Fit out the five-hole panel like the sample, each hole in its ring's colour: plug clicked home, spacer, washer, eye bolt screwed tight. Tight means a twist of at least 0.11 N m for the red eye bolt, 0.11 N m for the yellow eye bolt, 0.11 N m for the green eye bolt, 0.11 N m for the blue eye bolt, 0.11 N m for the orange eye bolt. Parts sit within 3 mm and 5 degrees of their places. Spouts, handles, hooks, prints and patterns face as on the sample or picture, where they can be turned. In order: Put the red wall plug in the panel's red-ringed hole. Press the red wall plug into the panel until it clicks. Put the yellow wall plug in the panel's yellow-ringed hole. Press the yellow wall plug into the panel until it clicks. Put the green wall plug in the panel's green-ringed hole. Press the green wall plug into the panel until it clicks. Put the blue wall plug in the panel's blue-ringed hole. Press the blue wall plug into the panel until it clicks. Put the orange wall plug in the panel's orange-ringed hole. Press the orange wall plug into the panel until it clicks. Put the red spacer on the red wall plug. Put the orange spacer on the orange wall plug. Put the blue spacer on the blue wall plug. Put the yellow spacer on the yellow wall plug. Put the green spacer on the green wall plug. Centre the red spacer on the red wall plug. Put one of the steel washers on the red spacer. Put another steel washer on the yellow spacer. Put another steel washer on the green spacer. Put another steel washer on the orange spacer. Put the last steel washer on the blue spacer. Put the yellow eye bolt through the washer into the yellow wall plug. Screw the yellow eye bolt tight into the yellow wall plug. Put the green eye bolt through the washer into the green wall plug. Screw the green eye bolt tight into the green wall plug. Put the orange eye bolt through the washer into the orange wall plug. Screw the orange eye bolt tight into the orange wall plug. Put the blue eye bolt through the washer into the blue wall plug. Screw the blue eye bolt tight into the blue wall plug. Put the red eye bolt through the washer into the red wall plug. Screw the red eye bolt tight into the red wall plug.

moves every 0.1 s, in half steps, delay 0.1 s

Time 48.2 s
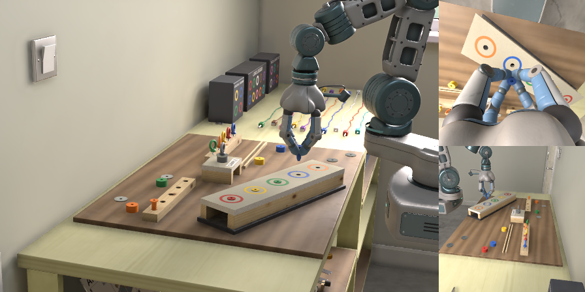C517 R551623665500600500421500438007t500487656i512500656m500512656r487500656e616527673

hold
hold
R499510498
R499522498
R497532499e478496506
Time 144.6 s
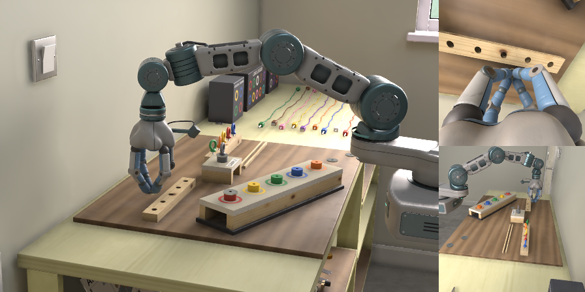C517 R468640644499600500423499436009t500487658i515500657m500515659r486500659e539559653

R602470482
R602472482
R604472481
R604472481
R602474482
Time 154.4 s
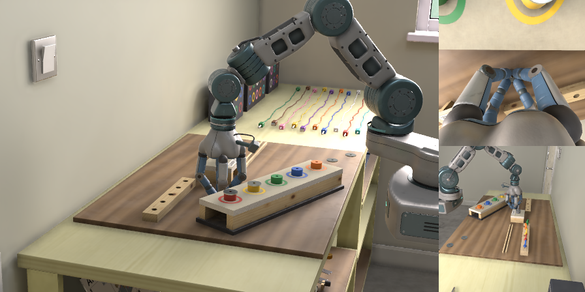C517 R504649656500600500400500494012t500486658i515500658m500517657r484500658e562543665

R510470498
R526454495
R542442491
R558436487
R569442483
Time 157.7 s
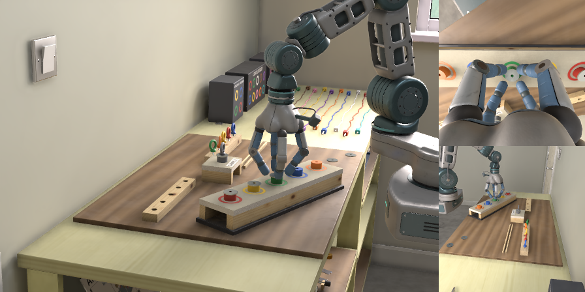C517 R536631649500600500400500495034t500474657i527500657m500527658r474500657e594528669

R502488504
R511484519
R520484539
R531488563
R539496579
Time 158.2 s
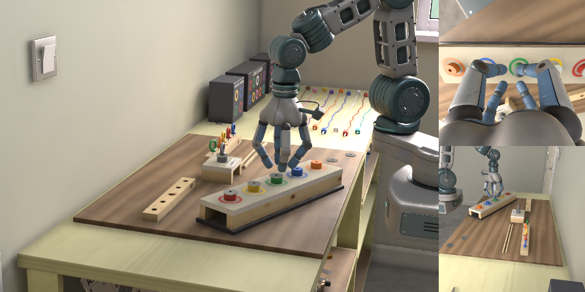C517 R540628656500600500400500494034t500474657i527500657m500527658r474500657e601527673

R545500587
R546502591
R546504591
R546504589
R546506589
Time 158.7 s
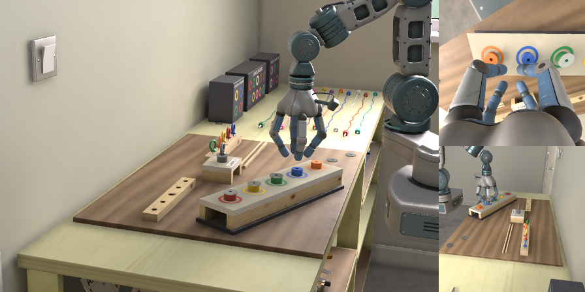C517 R553629680499600499400499494034t500474657i527500657m500527658r474500657e615526679

R546510589
R545516587e524504520
R545520587
R545522587
R542524586
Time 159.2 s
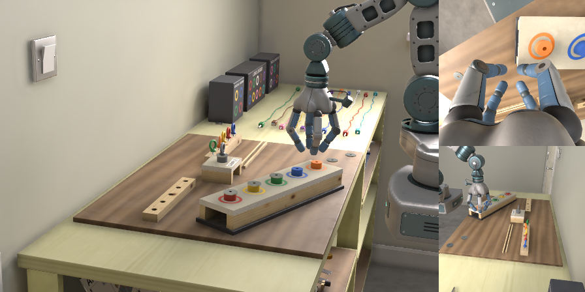C517 R565633704500600499400500494034t500474657i527500657m500527658r474500657e621527684

R543526588
R545526587
R545526587
R542524586
R542524582502502499500
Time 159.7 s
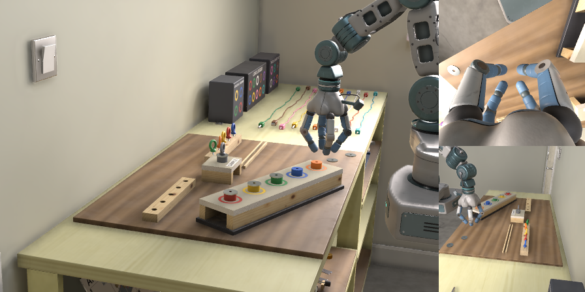C517 R577640728500600499400500494034t500474657i527500657m500527658r474500657e621529693

R539522575
R528516555
R519510535
R508504516
hold
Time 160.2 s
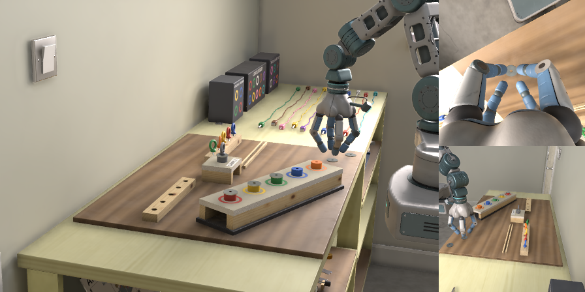C517 R584644741500600500400500495034t500474657i527500657m500526658r474500657e621532700

hold
hold
hold
R500514500
R502528499
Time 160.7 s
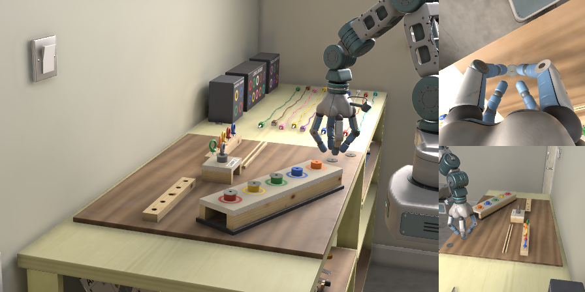C517 R584645741500600500400500495034t500474657i527500657m500526658r474500657e620532700

R502530499
R500522500
R499512498
hold
hold
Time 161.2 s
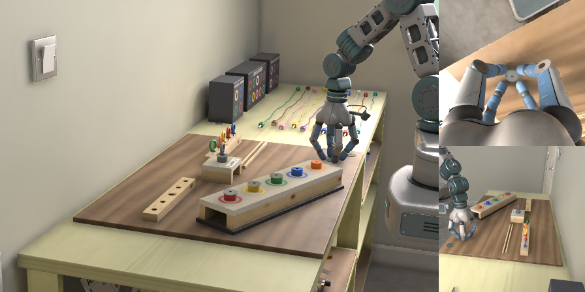C517 R584650741500600500400500495034t500474657i527500657m500526657r474500657e618534703

Rt500505500i495500500m500495500r505500500
hold
Rm500495500r505500500
Rt500505500i495500500m500495500r505500500
Rt500505500i495500500m500495500r505500500
Ri495500500m500495500r506500500
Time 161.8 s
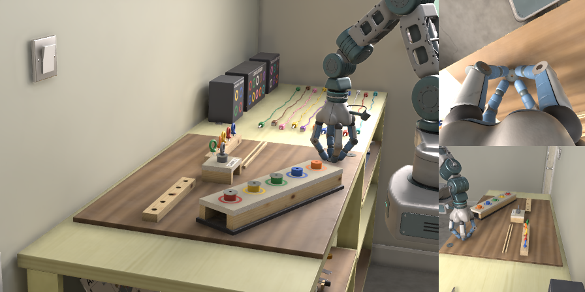C517 R584650741500600500400500495021t500480657i521500657m500520658r479500658e618534702

Rt500505500i495500500m500495500r506500500
Rt500505500i495500500m500495500r506500500
Rt500505500i495500500m500495500r506500499
Rt500501500i495500500m500499500r506500499
Rt500502499i498500499m500497499r503500499
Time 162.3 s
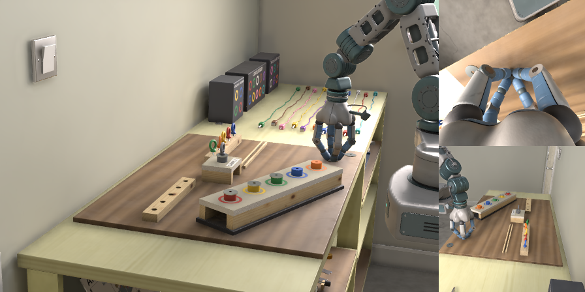C517 R584649741500600500400500495011t500485658i515500658m500515658r485500658e618533702

Rt500505497i493500496m500492496r508500496
Rt500509495i488500493m500487493r513500493
Rt500510495i485500492m500484492r515500492
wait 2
R500496500
R500488496
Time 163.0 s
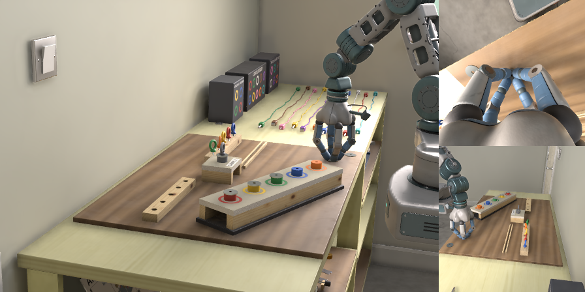C517 R584649741500600500400500495011t500485658i515500658m500515658r485500658e618533702

R493476481
R487466462
R479462439e522484457
R474466420
R471468410
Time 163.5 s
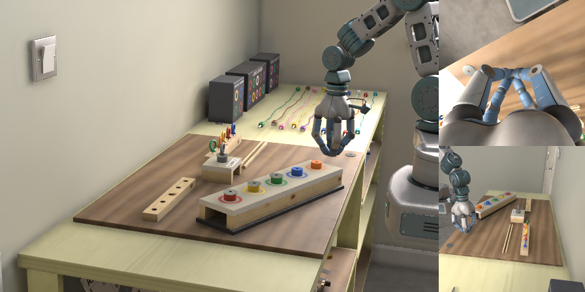C517 R581642731500600500400500495011t500485658i515500658m500515658r485500658e623529693

R468470407
R470472406
R470472406
R469470404
R469470404
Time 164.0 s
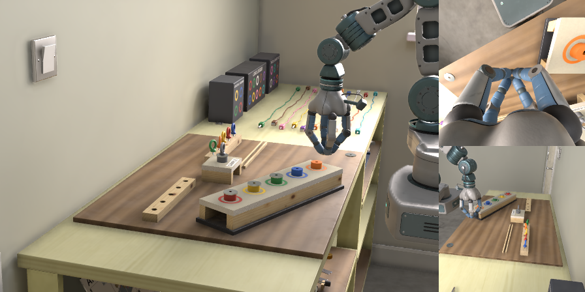C517 R572634705500600501400500495011t500485658i515500658m500515658r485500658e627526682

R470472406
R470474410
R473484422
R479496439
R488510464
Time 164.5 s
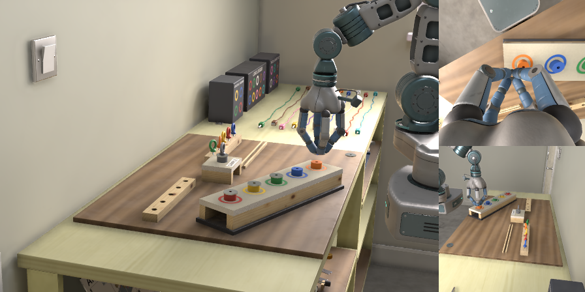C517 R564628681500600501400500495011t500485658i515500658m500515658r485500658e627526680

R495518485
R500516496
R500510500
hold
hold
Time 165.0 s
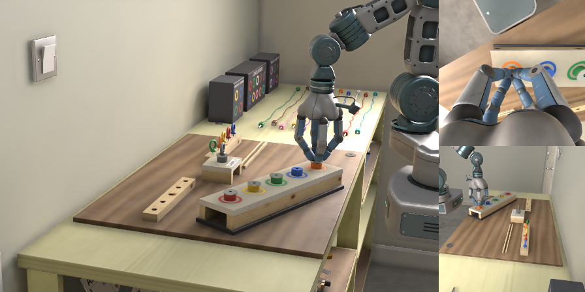C517 R564631679500600500400500495011t500485658i515500658m500515658r485500658e624526680

hold
hold
R498502501
hold
R500502500t500510495i486500492m500485492
Rt500505496i492500494m500491494r509500494
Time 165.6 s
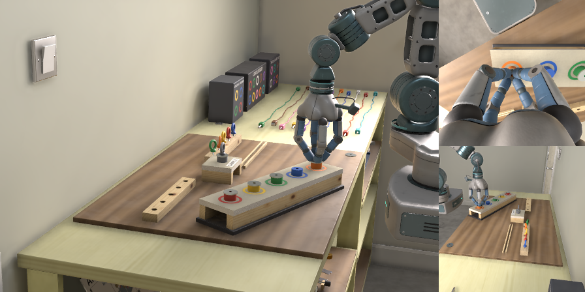C517 R564631679500600500400500495011t500485658i515500658m500515658r485500658e624526680

Rt500495499i503500498m500502498r497500498
Rt500489500i510500500m500510499r489500499
Rt500488501i512500501m500512500r487500500
hold
Rr495500500
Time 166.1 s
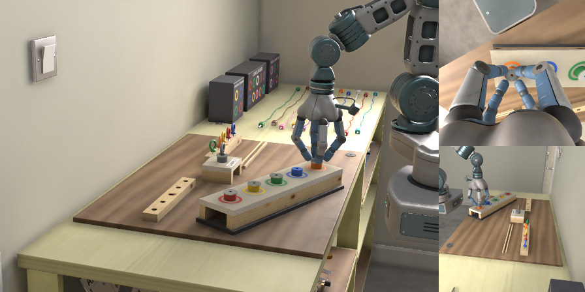C517 R564632679500600500400500495031t500474658i525500657m500525657r475500657e624526680

Rr499500500
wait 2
R501494502
R503488505
R510484522
R519484542
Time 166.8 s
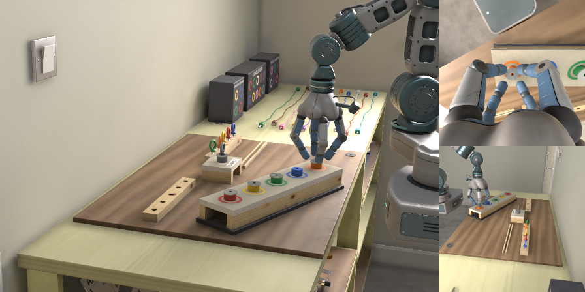C517 R564630680500600500400500495034t500473658i527500658m500527657r474500657e626526680

R530494565
R538506582
R543516588e516500510
R544520590
R544522590
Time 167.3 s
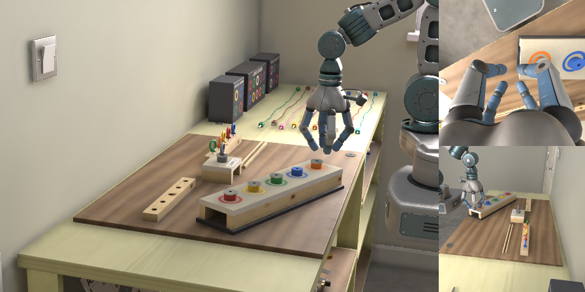C517 R574631700500600500400500495034t500473658i527500658m500527657r474500657e631526681

R540522592
R540522592
R542520591
R542520591
R544522590
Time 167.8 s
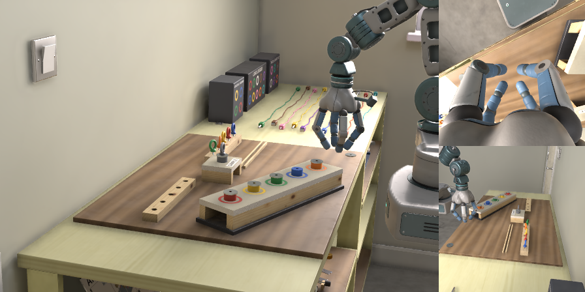C517 R585636724500600499400500495034t500473658i527500658m500527657r474500657e629528689

R544522590
R541520589
R539520585
R537518580
R528514560e508520536
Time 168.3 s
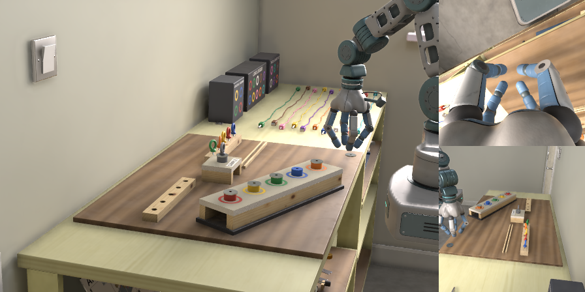C517 R597642748500600499400500495034t500473658i527500658m500527657r474500657e628533703

R517508536
R508504516
hold
hold
hold
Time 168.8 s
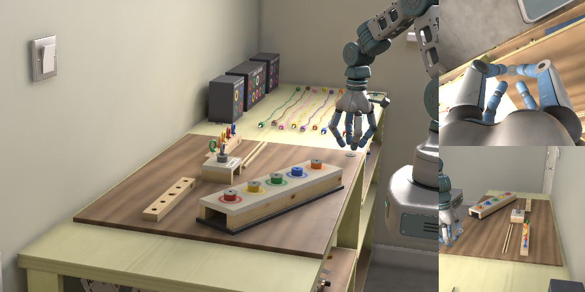C517 R600644755500600500400500495034t500473658i527500658m500527657r474500657e629535706

hold
hold
R502514499
R502528499
R502530499
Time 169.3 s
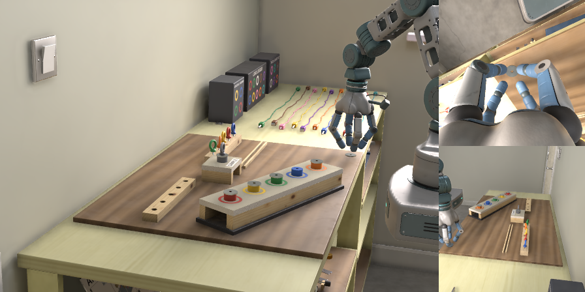C517 R600647755500600500400500495034t500473658i527500658m500527657r474500657e628536707

R500522500
R499510498
hold
hold
R500500500t500505500i495500500m500496500r504500500
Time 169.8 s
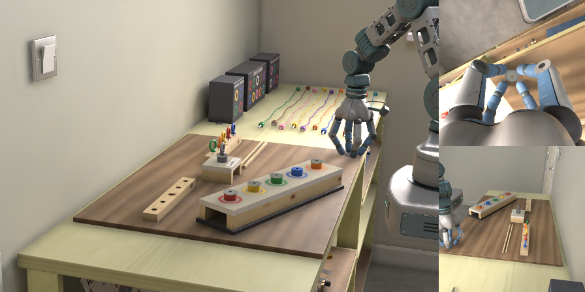C517 R600650755500600500400500495034t500473658i527500658m500527657r474500657e627537708

hold
Rt500505500i495500500m500496500
Rt500505500i495500500m500496500r504500500
Rt500505500i495500500m500496500r504500500
Rt500505500i495500500m500496501
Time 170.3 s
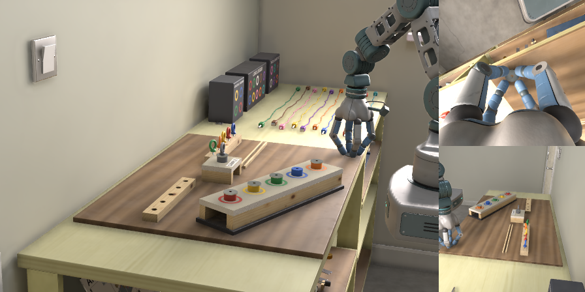C517 R600650755500600500400500495022t500481658i520500658m500521657r479500657e627537708

Rt500506500i494500500m500496501r504500501
Rt500506500i494500500m500495500r504500500
Rt500506500i494500500m500494500r504500501
Ri494500500m500494500r505500500
Rt500500499i499500499m500499499r505500500
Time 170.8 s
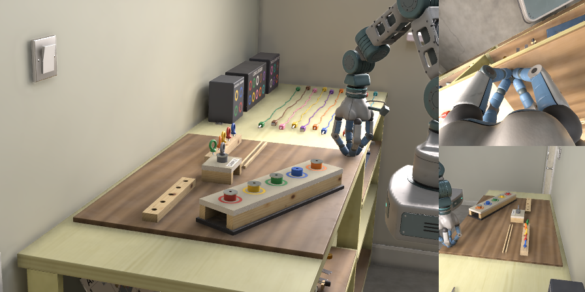C517 R600649755500600500400500495011t500486659i515500659m500517659r484500658e627536708

Rt500503498i497500498m500496498r502500499
Rt500507497i491500496m500491496r507500496
Rt500510495i486500493m500486493r512500493
Rt500512494i483500491m500483491r515500491
Rr515500492
hold
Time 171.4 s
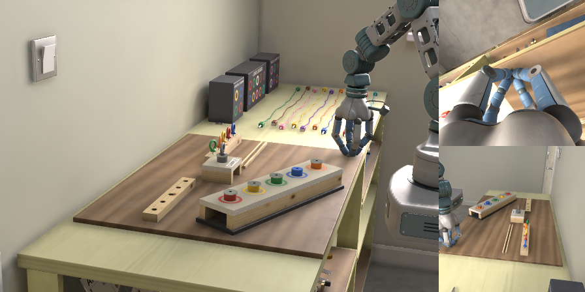C517 R600649755500600500400500495011t500487658i514500659m500517659r484500658e627536708

hold
R499496498
R497488495
R489476481
R480468461
R467466438
R457470421
